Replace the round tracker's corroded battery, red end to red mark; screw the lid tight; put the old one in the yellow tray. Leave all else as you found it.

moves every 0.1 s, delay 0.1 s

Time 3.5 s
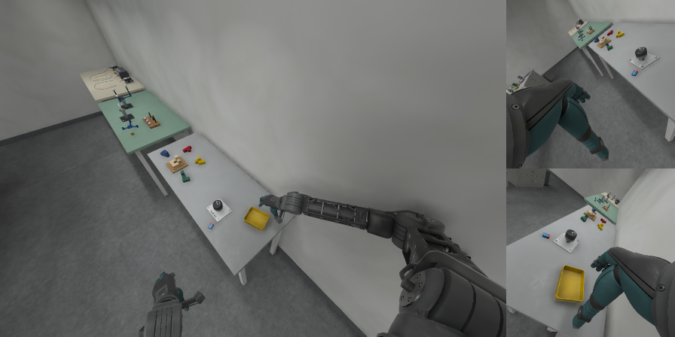C547 R518693355500600501433499574096t515488623i521606624m504606625r487607622e613619298 L433679272500600500567500426096t515512623i521394624m504394625r487393622e461655166 E458547

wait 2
Li501500500r500511501
Li502500500m501500500r500542494
Li502500500m502500500r502563467
Lr503550448
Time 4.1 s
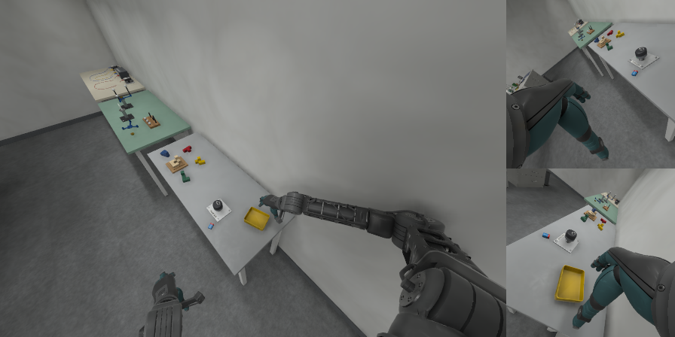C547 R518693355500600501433499574096t515488623i521606624m504606625r487607622e613619298 L433679272500600500567500426096t515512623i523395624m505394625r488439612e461655166 E458547

Lr502522457
Lr501502478
Lr500500492
Lr500499496
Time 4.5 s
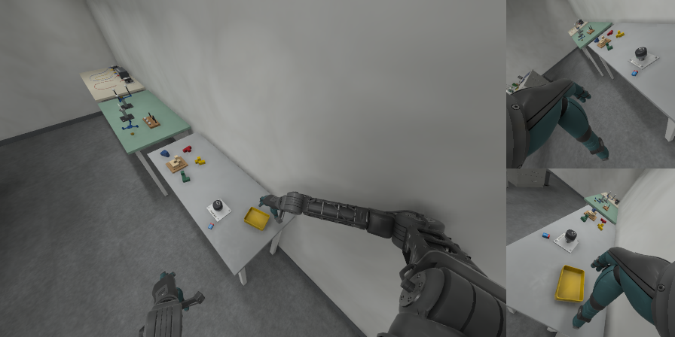C547 R518693355500600501433499574096t515488623i521606624m504606625r487607622e613619298 L433679272500600500567500426096t515512623i523394624m506394625r490460568e461655166 E458547

R499500497 Lr500500498
R497500492
R493500482
R489500472
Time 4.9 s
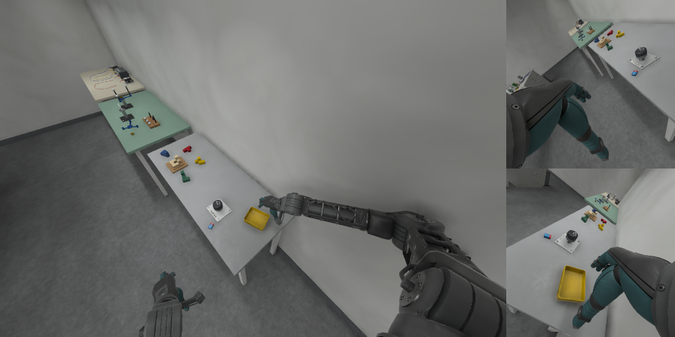C547 R516693351500600501433499574096t515488623i521606624m504606625r487607622e613620296 L433679272500600500567500426096t515512623i523394624m506394625r490460566e461655166 E458547

R485500462
R482500455
R482500454
R484499459499500500500
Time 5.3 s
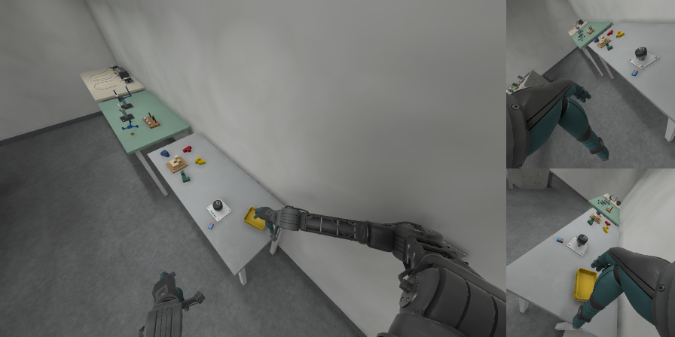C547 R509693333500600501433499574096t515488623i521606624m504606625r487607622e612627290 L433679272500600500567500426096t515512623i523394624m506394625r490460566e461655166 E458547

R488499470
R491500480
R495500490
R498500496
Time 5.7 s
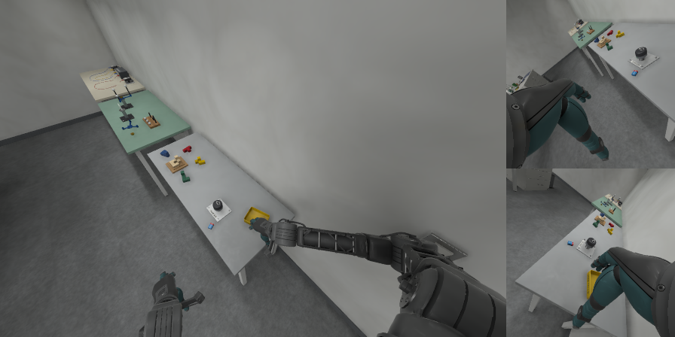C547 R505693324500600500433500574096t515488623i521606624m504606625r487607622e610631286 L433679272500600500567500426096t515512623i523394624m506394625r490460566e461655166 E458547

hold
hold
hold
B501500498
B502500492
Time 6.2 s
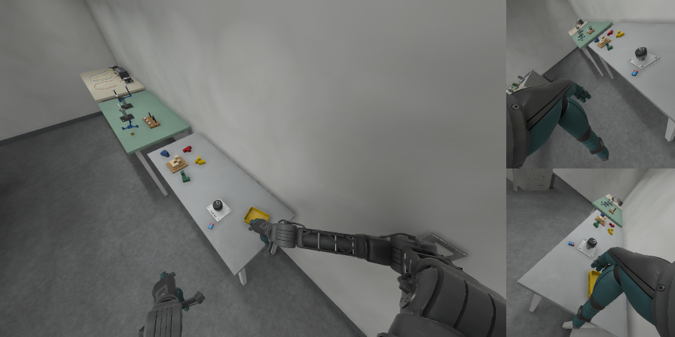C547 R505693324500600500433500574096t515488623i521606624m504606625r487607622e610631286 L433679272500600500567500426096t515512623i523394624m506394625r490460566e461655166 E458547

B504500483
B506500474
B508500466
B510501459
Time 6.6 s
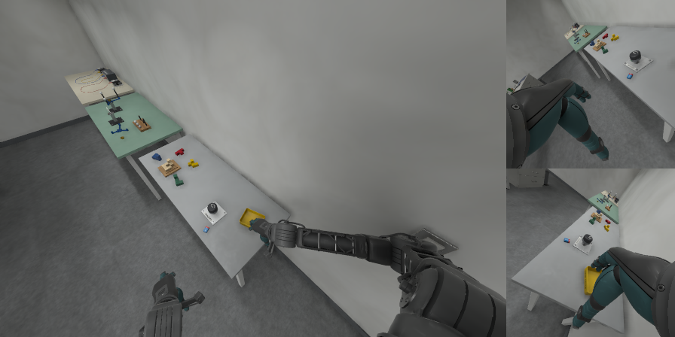C547 R505693324500600500433500574096t515488623i521606624m504606625r487607622e610631286 L433679272500600500567500426096t515512623i523394624m506394625r490460566e461655166 E458547

B513501451
B515501444
B517503438
B518504433
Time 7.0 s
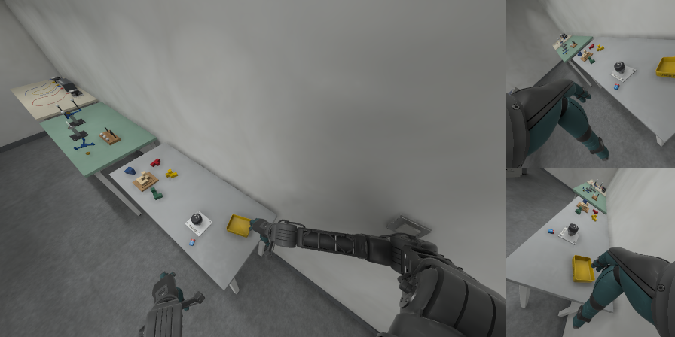C547 R505693324500600500433500574096t515488623i521606624m504606625r487607622e610631286 L434679272500600500567500426096t515512623i523394624m506394625r490460566e461655166 E458547

B519504428
B520506424
B521508421
B522509418
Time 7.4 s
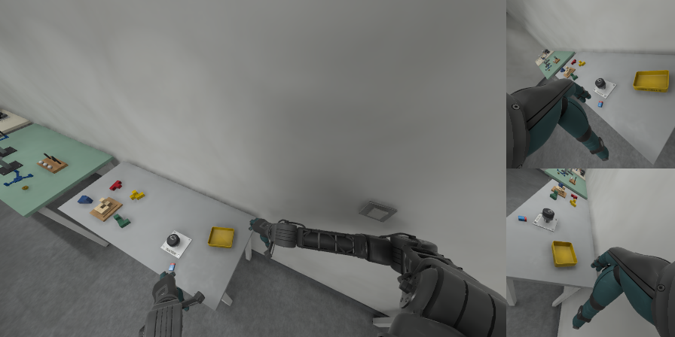C547 R505693324499600500433500574096t515488623i521606624m504606625r487607622e611631286 L433679272500600500567500426096t515512623i523394624m506394625r490460566e461655166 E458547

B522511416
B522513415
B521514416
R500500500 B519515417
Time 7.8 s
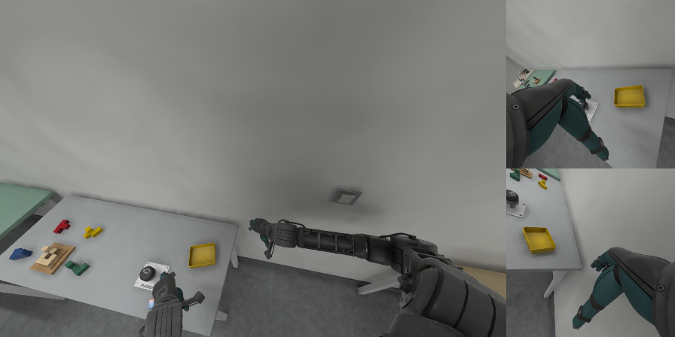C547 R505693324499600500433500574096t515488623i521606624m504606625r487607622e611631286 L433679272500600500567500426096t515512623i523394624m506394625r490460566e461655166 E458547

B517515419
B516515422
B514515426
B512515430
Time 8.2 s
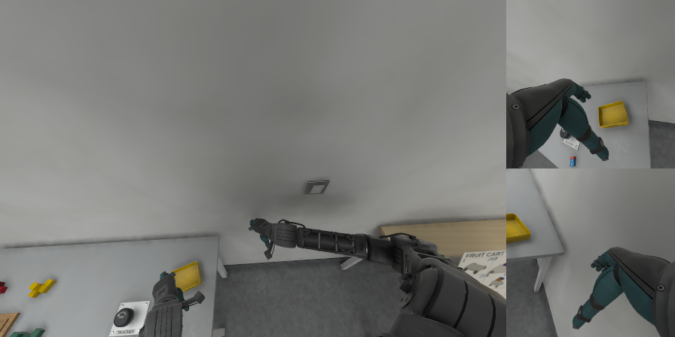C547 R505693324499600500433500574096t515488623i521606624m504606625r487607622e611631286 L433679272500600500567500426096t515512623i523394624m506394625r490460566e461655166 E458547

B510515435
B508514441
B507512448
B506510455
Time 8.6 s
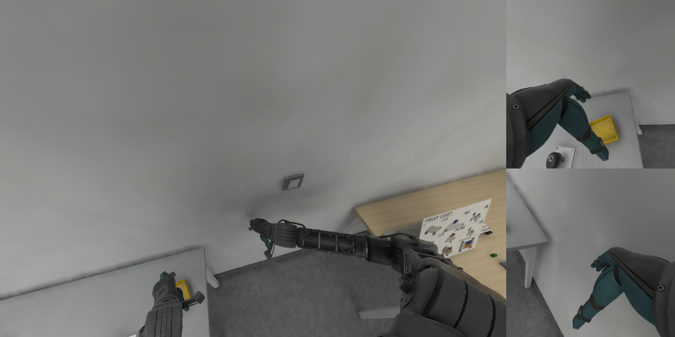C547 R505693324499600500433500574096t515488623i521606624m504606625r487607622e611631286 L433679271500600500567500426096t515512623i523394624m506394625r490460566e461655166 E458547

B504508462
B503507470
B502505478
B501503487
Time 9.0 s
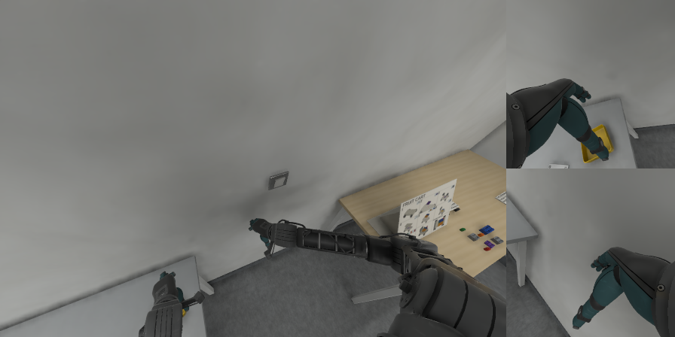C547 R505693324500600500433500574096t515488623i521606624m504606625r487607622e611631286 L433679272500600500567500426096t515512623i523394624m506394625r490460566e461655166 E458547

hold
hold
hold
hold
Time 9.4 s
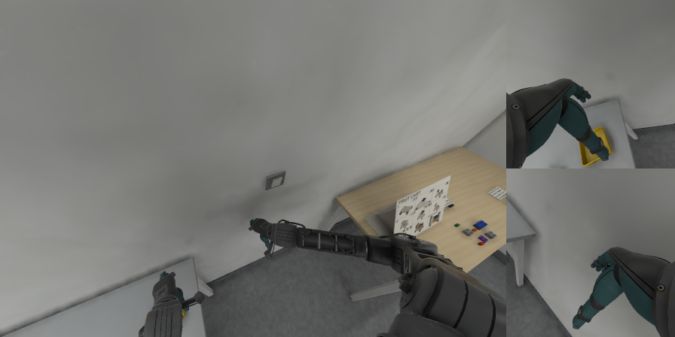C547 R505693324500600500433500574096t515488623i521606624m504606625r487607622e611631286 L433679272500600500567500426096t515512623i523394624m506394625r490460566e461655166 E458547

hold
R500503500 L500503500
R500509500e500509500 L500509500e500509500
R500517500e500518500 L500517500e500518500
R500524500e500523500 L500524500e500523500
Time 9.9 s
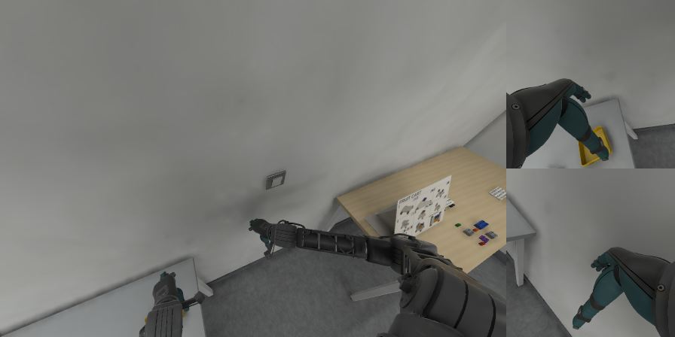C547 R505694324500600500433500574096t515488623i521606624m504606625r487607622e610631286 L433679272500600500567500426096t515512623i523394624m506394625r490460566e461655166 E458547

R500526500e499523499 L500525500e500522499
R500524500e500522499 L500524500e500521499
R500521500e500521499 L500522500e500521500
R500520500e500521500 L500520500e500521500
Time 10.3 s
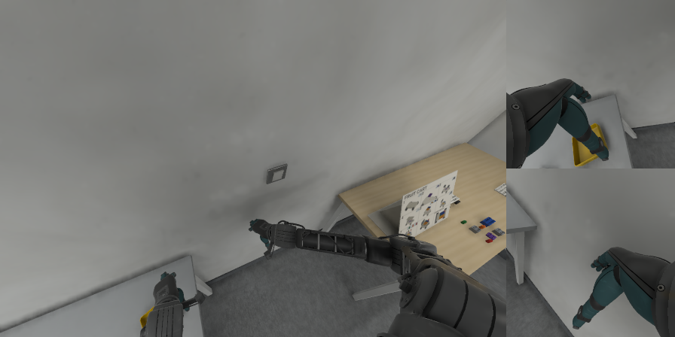C547 R505695324500600500433500574096t515488623i521606624m504606625r487607622e610632285 L433681272500600500567500426096t515512623i523394624m506394625r490460566e461655165 E458547

R500518500e501520501 L500517500e500521501
R500511500e501516502 L500511500e499518502
Re501507502
R500500500
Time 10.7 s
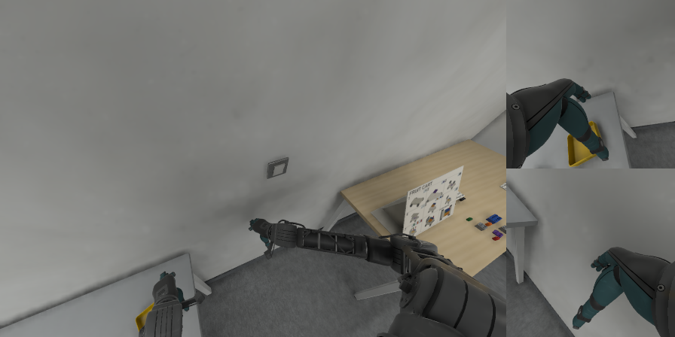C547 R505693324500600500433500574096t515488623i521606624m504606625r487607622e611631286 L433678272500600500567500426096t515512623i523394624m506394625r490460566e461655166 E458547

hold
hold
hold
E505501
E523503
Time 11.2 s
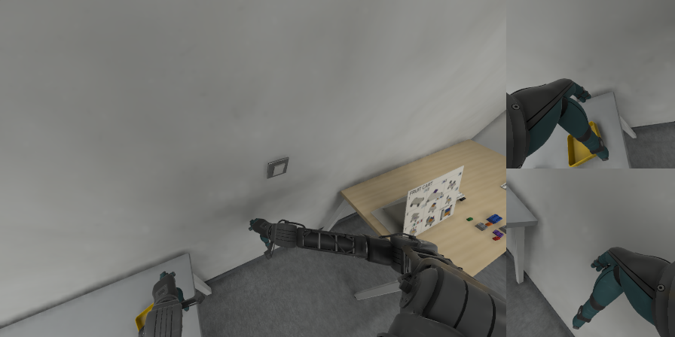C547 R505693324500600500433500574096t515488623i521606624m504606625r487607622e611631286 L434679272500600500567500426096t515512623i523394624m506394625r490460566e461655166 E458547

E552508
E585512
E615517
E638520
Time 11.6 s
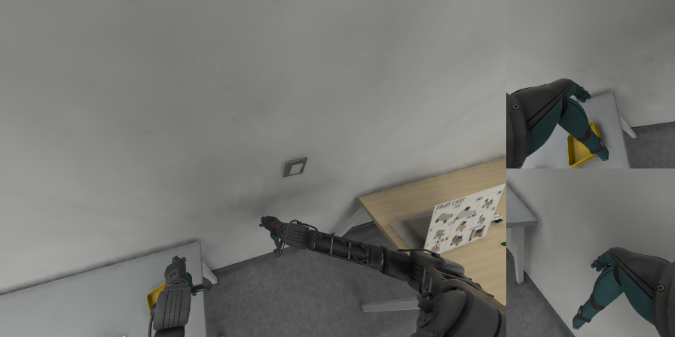C549 R527692320500600500452500588096t515488623i521606624m504606625r487607622e620630259 L445678286500600500548500413096t515512623i523394624m506394625r490460566e447654177 E471549

E653522
E657523
E652522
E636520
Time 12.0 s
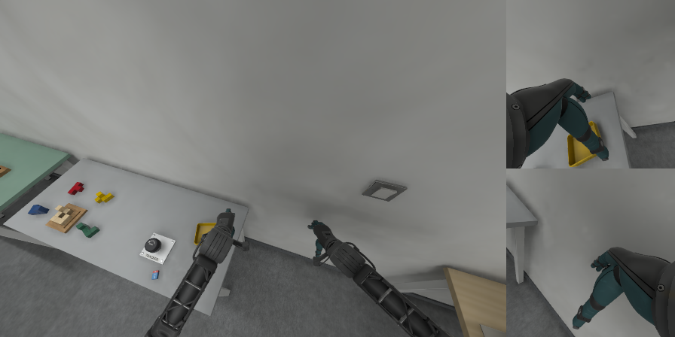C554 R574691287500600500514500599096t515488623i521606624m504606625r487607622e612629182 L488676308500600500487500401096t515512623i523394624m506394625r490460566e424652220 E508555

E612516
E580512
hold
hold
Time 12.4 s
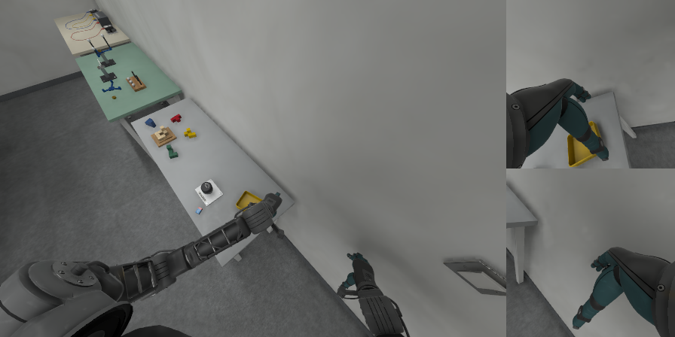C558 R590689248500600500557500582096t515488623i521606624m504606625r487607622e577628137 L523675306500600500444500417096t515512623i523394624m506394625r490460566e426651255 E535559

hold
hold
hold
hold
hold
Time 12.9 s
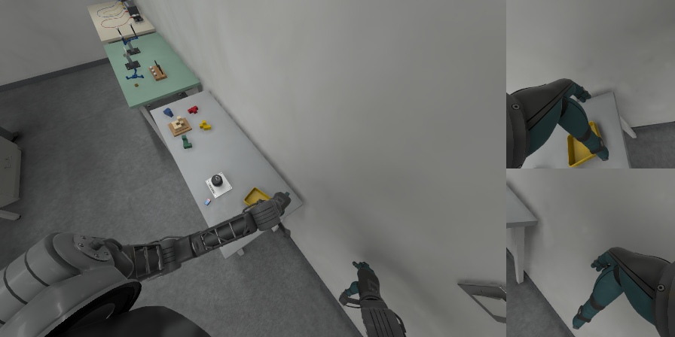C559 R590689244500600500561500580096t515488623i521606624m504606625r487607622e573627134 L526675305500600500440500420096t515512623i523394624m506394625r490460566e427651258 E537559

L495501503500505500500t500492501i500511501m500508500e489498512
L488502508500511500500t500488501i500515501m500512500e477495520
L477504516500521500500t500486501i501513500m500512500
L468506520500530500500t500493500i501504500m500510500
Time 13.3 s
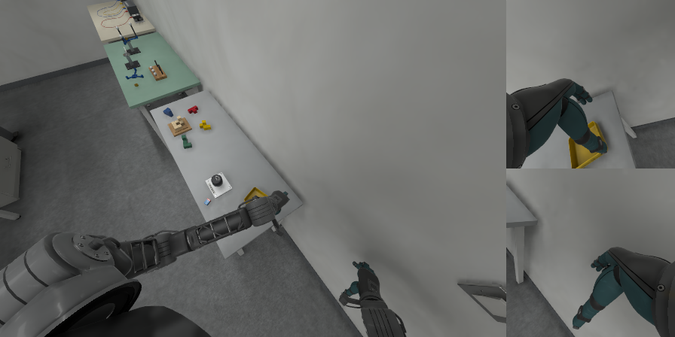C559 R590689244500600500561500580096t515488623i521606624m504606625r487607622e573627134 L521676308500600500428500431079t515500624i523409625m506405625r490460566e418649266 E537559

L461507525499537500500t500494500i500503500m500505500
L457506528499541500500t500498500m501500500
L456505530499542500500t500490500i499506500m500503500r500500499
L456506530499542500500t500497500i500501500m500502500r500499500e465458540
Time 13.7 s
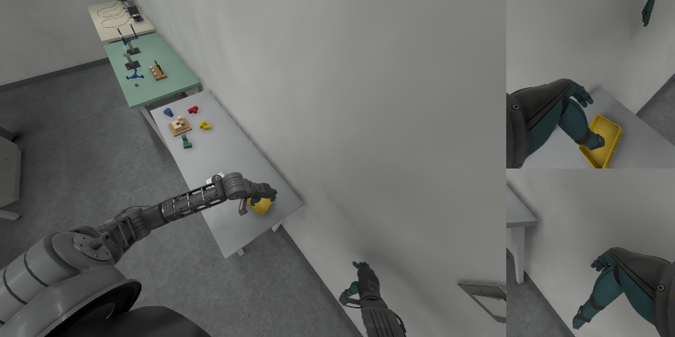C559 R590689244500600500561500580096t515488623i521606624m504606625r487607622e573627134 L503679319499600500402499482068t515494624i523413625m506410625r490460566e396634285 E537559

L456506530499542499500t500501500i500499500r500500501e479465532
L457506530499543499500r500500501e490470528
L456506531500544500500
L454507532500545500500
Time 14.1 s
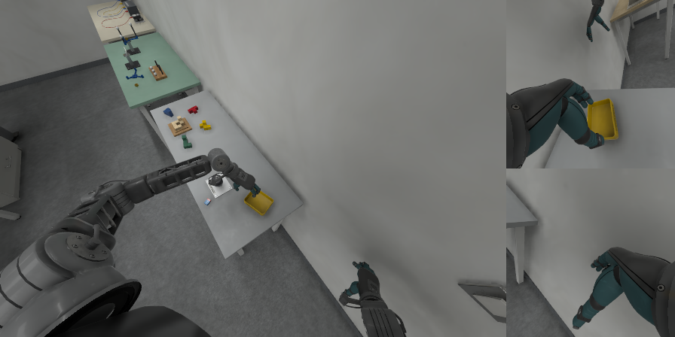C559 R590689244500600500561500580096t515488623i521606624m504606625r487607622e573627134 L485681332499600501410499543068t515494624i523412625m506411625r490460566e391621297 E537559

L453507531499546500500
L452507531499547500500
L453508531499547500500
L454509530500546501500
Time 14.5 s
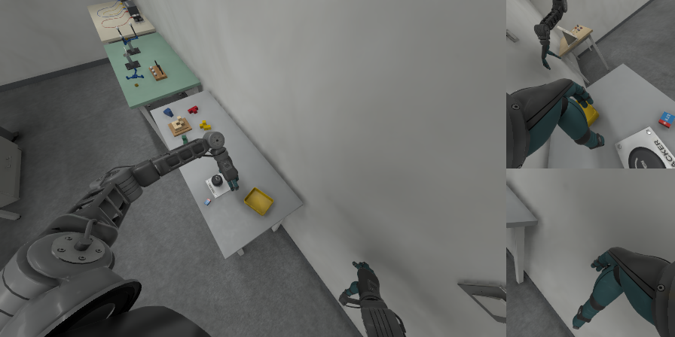C559 R590689244500600500561500580096t515488623i521606624m504606625r487607622e573628134 L465684345501600500457500590068t515495624i523412625m506411625r490460566e399618306 E537559

L459511527500541501500
L467514522500533501500
L476515515500524502500
L487514508501514502500
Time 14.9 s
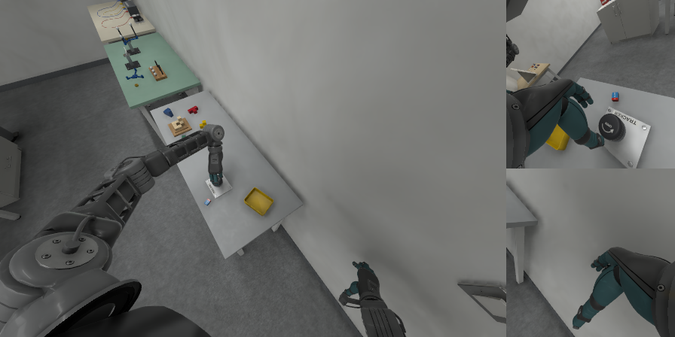C559 R590689244500600500561500580096t515488623i521606624m504606625r487607622e573628134 L450689355501600499504501600068t515495624i523412625m506411625r490460566e407615311 E537559

L495510503501506501500
L498505501
hold
hold
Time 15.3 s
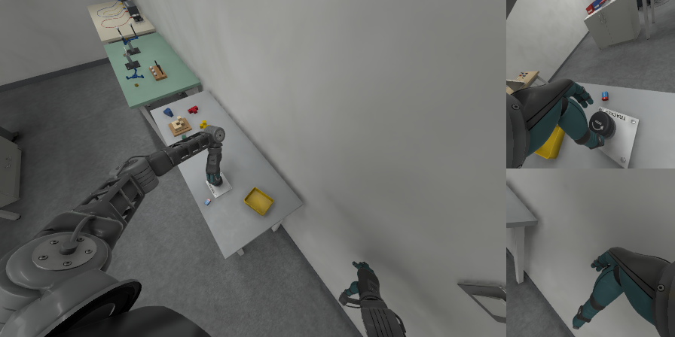C559 R590689244500600500561500580096t515488623i521606624m504606625r487607622e573628134 L448692356500600500510500600068t515495624i523412625m506411625r490460566e409616311 E537559

hold
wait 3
L501503500
L501507499
L501513499
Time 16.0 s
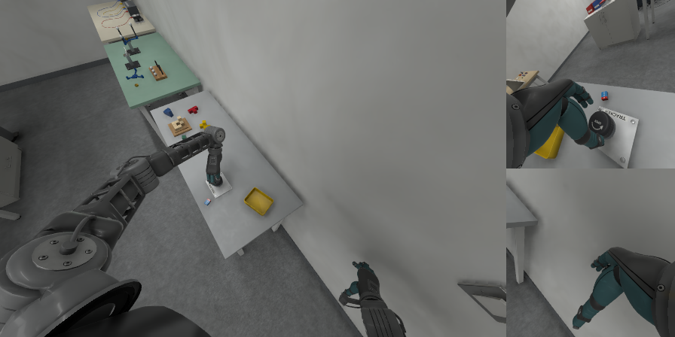C559 R590689244500600500561500580096t515488623i521606624m504606625r487607622e573628134 L449693356500600500510500600068t515495624i523412625m506411625r490460566e409616311 E537559

L501517499t500495500i500505500m500505500
L501518500
L501516500t500495500i500505500m500505500
L500512500t500496500i500505500m500505500
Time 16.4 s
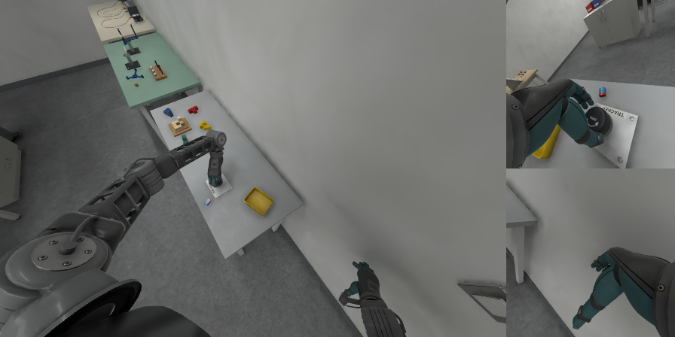C559 R590689244500600500561500580096t515488623i521606624m504606625r487607622e573628134 L449701355500600500510500600059t515490624i523417625m506416625r490460566e414619311 E537559

L500508500t500496500i500505500m500505500
Lt500496500i500501500m500501500
Lt500501500
Lt500489499i500506500m500506499r500500498
Lt501477496i499512498m500512497r500500497
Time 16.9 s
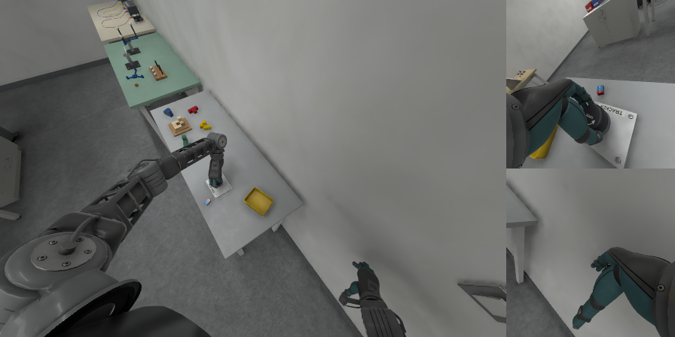C559 R590689244500600500561500580096t515488623i521606624m504606625r487607622e573628134 L449703355500600500510500600053t515487624i524419625m506418625r490460566e415619311 E537559

Lt502469493i499517498m500516496r500500497
Lr500500497
Lt502468492i498517497m500518496r500500497
L500500500500495500500r500500497
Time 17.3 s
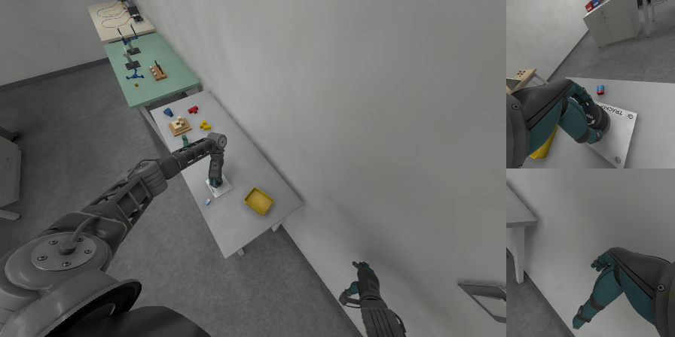C559 R590689244500600500561500580096t515488623i521606624m504606625r487607622e573628134 L449703355500600500510500600050t515485624i524421625m506420625r490460562e415619311 E537559

L500500500500487500500r500500497
L500500500500474500500
L501500499500463500500t506468492r500499497
L501501499500453500500
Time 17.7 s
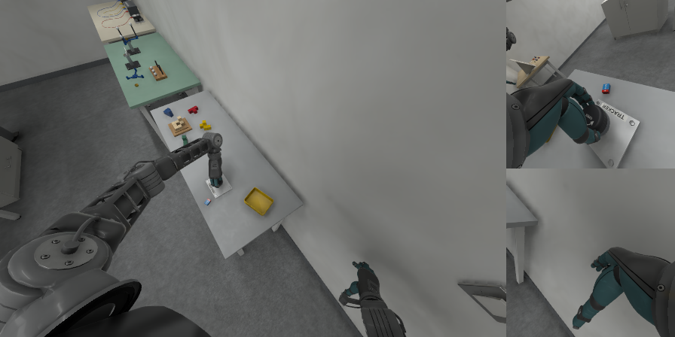C559 R590689244500600500561500580096t515488623i521606624m504606625r487607622e573628134 L449703355500600500475500597050t512485624i524422625m507420625r490459558e410620308 E537559

L501501499500446500500t508468492e459503480
L501501499500443500500r500499499
L500501498500443500500
L500501498500443500500
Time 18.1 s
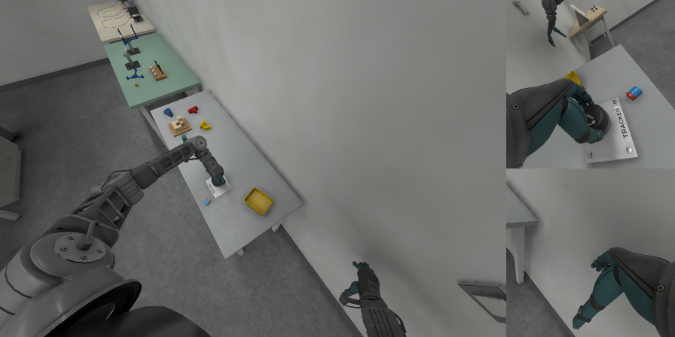C559 R590689244500600500561500580096t515488623i521606624m504606625r487607622e573627134 L449702355499600500413499549050t517486624i524421625m506421625r490458556e392621298 E537559

L500501498500445500500
L501501498501451500500e465486477
L501501498501458500500
L501502497500462500500e481492484
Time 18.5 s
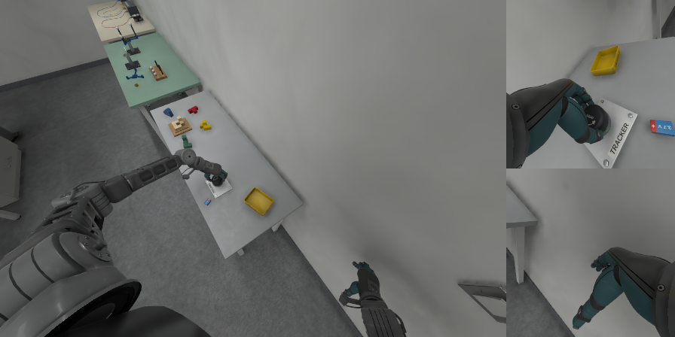C559 R590689244500600500561500580096t515488623i521606624m504606625r487607622e573627134 L449702355499600500402499478050t517486624i524421625m506421625r490458556e377616289 E537559

L502502497500464500500e490509475
L503501497500464500500t502467492m499516496r500499499e499524466
L503501497500464500500
L503501498501462500500e519541455
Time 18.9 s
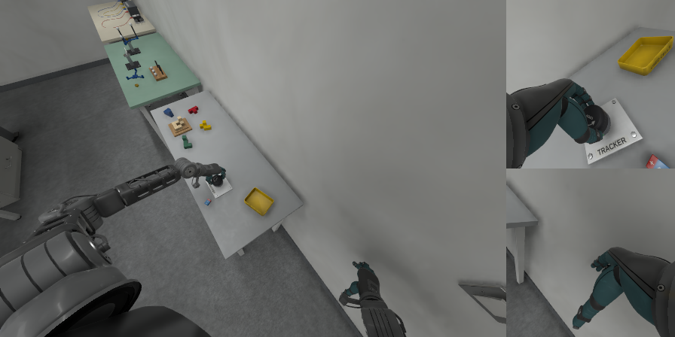C559 R590689244500600500561500580096t515488623i521606624m504606625r487607622e573627134 L449702355500600499427499432050t514486624i523422625m505421625r490457556e375623276 E537559

L503501499501459500500
L503501500500455501500
L503500501500449501500
L503500501501445501500
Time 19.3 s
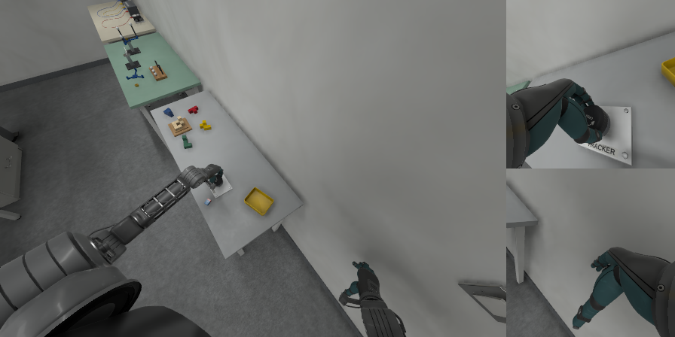C559 R590689244500600500561500580096t515488623i521606624m504606625r487607622e573628134 L449702355501600499484499401050t515486624i523422625m505421625r490457555e394643257 E537559

L503500500500443501500e569528485
L503500500499443501500e549514511
L503500501500443501500e536505529
L503500501500443502500e534500537
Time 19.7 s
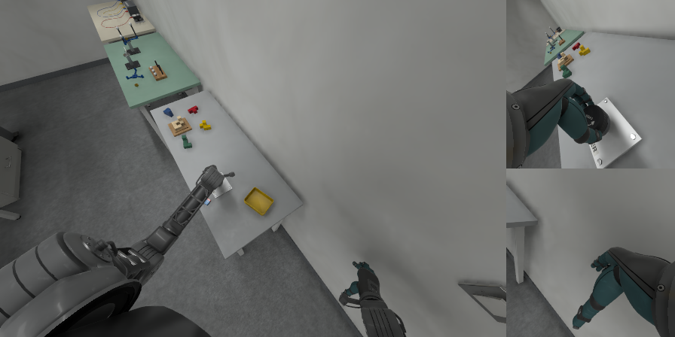C559 R590689244500600500561500580096t515488623i521606624m504606625r487607622e573627134 L449702355501600500563499422050t514486624i523422625m505421625r490457555e416650258 E537559

L502500501500443501500e537497540
L502500502499445501500
L502499501499451501500e546493529
L502499501499459501500
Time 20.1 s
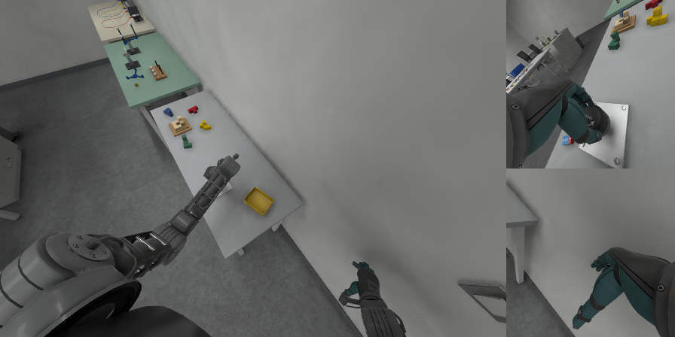C559 R590689244500600500561500580096t515488623i521606624m504606625r487607622e573628134 L449702356501600500599499490050t514486624i523422625m505420625r490457555e432648272 E537559

L502500501500471501500
L502500501500483501500
L502499501500492500500
hold
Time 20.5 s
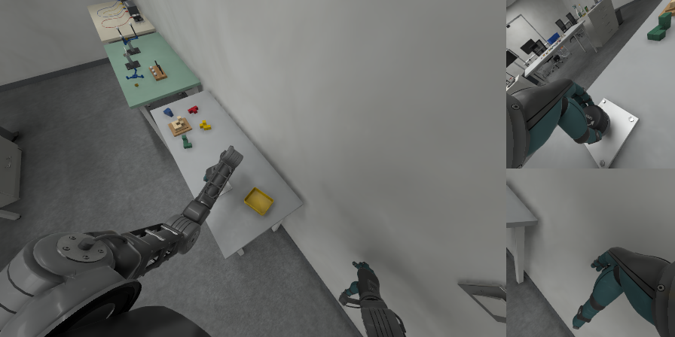C559 R590689244500600500561500580096t515488623i521606624m504606625r487607622e573628134 L449702356500600500598500520050t514486624i523422625m505420625r490457555e440646276 E537559

hold
L502500499499502500500t504478496i499510499m500511498
L501500498499504500500t501495500i500502500m500503500
L501500498500505500500t499501500i500499500m500499500
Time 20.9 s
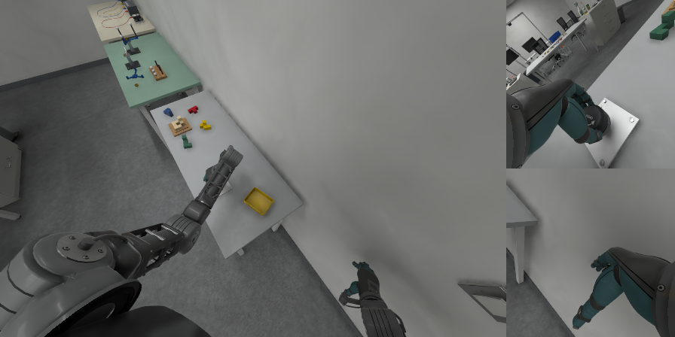C559 R590689244500600500561500580096t515488623i521606624m504606625r487607622e573628134 L449702355500600500598500518051t516486625i523421625m505420626r490457555e439646276 E537559

L501501498500506500500t498503500i500497500m500496500
L501501499500513500500t498507500i500494500m500493500r500501501
L501500499500522500500i500493500m501493500r500501505
L499500499500535501500t500503500m501498500r500501506
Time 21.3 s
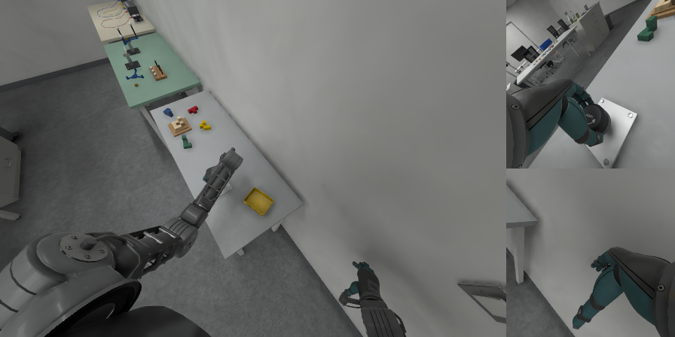C559 R590689244500600500561500580096t515488623i521606624m504606625r487607622e573628134 L449702355500600500600500499064t514493625i523414625m505413626r490458557e435648272 E537559

L499500500500548500500t501500500i501500500r500501505e451505480
L499500500500555500500t501498500i500502500r500501505
L500500500500557500500r500501504
L501500500500557500500r500501503e434484490
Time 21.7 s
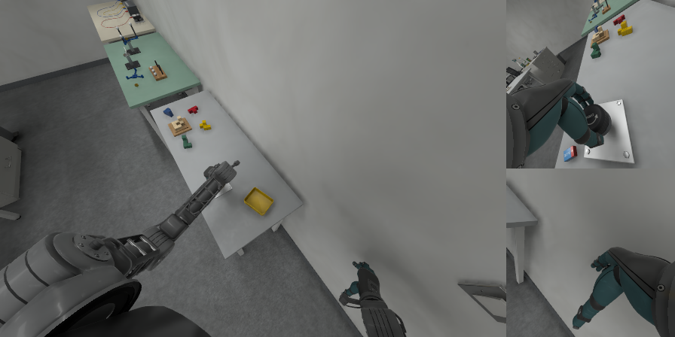C559 R590689244500600500561500580096t515488623i521606624m504606625r487607622e573627134 L449702355499600500572500430063t515492625i524414625m506414626r490459564e412648264 E537559

L500500500500557499500
L499500500499557499500r500500501e433466508
L500500500499557499500
L500500501500555499500e445449532
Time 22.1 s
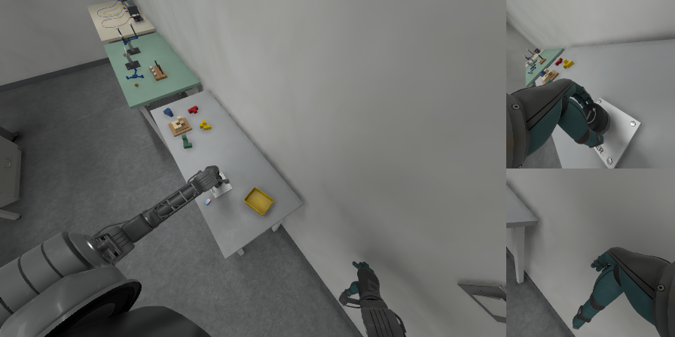C559 R590689244500600500561500580096t515488623i521606624m504606625r487607622e573627134 L449703355499600499495499400063t515492625i523415625m506414626r490460566e385635267 E537559

L500499501500552498500
L499499502500542498500
L498498503500531499500
L499499501499524499500
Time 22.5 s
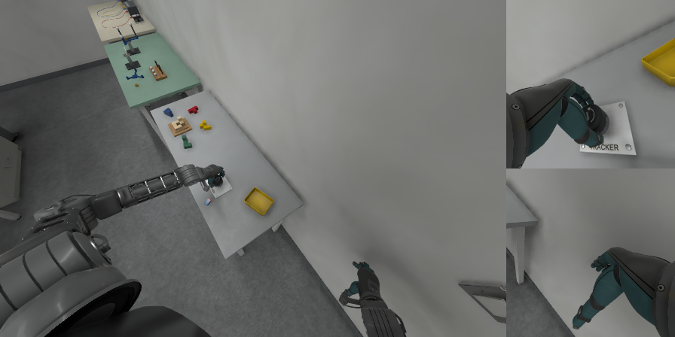C559 R590689244500600500561500580096t515488623i521606624m504606625r487607622e573627134 L450702354499600500437500422063t515492625i523415625m506414626r490459566e372614284 E537559

L499499501499522499500
L499500502500522500500
L498500502500522500500
L499500501500521500500
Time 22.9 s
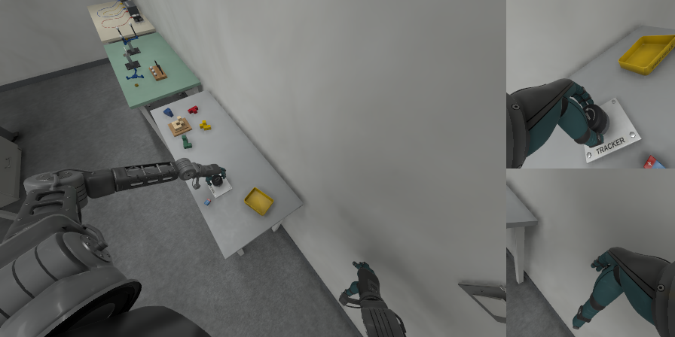C559 R590689244500600500561500580096t515488623i521606624m504606625r487607622e573627134 L449702355499600500415499447063t515492625i523415625m506414626r490459566e373602296 E537559

L500499501500521500500
L501500500499521499500e505514497
L502499500499521499500
L501500499500527500500
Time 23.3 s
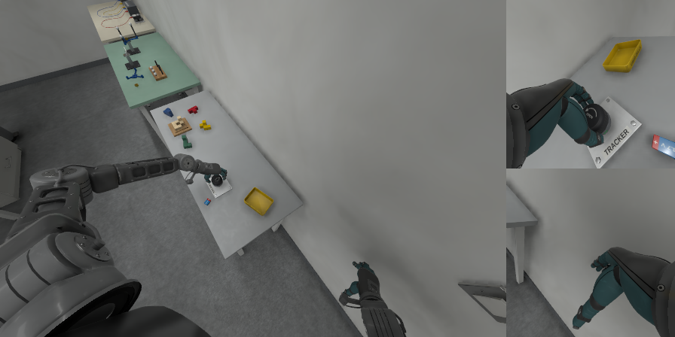C559 R590689244500600500561500580096t515488623i521606624m504606625r487607622e573627134 L449702355500600499403500474063t515492625i523415625m506414626r490459566e375605296 E537559

L501499500500538500500
L500500500500547499500
L501500501500553499500
L501500501500556500500
